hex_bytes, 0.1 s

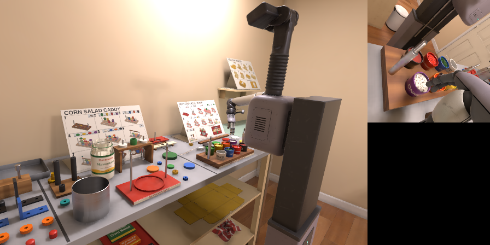R 343 354 1333, 1 100 0, -16 0 -99, 74, tips 13 -4 105, 20 82 105, 6 82 105, -8 34 55. Base. Camera 1317, 1 23 97, 100 -6 0

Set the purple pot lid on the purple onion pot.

8EC79E84C7FA809856145800800800800800800800800800800800800800800800
